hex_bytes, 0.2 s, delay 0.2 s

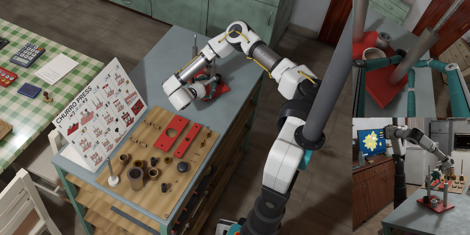R 178 1360 1299, 56 38 74, 81 -5 -58, 23, tips 0 -29 199, 7 8 198, -12 7 197. Base. Camera 1461, 0 78 62, 100 0 0

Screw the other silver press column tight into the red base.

800800800800800800B208007FF8018528228007CD821806800800800
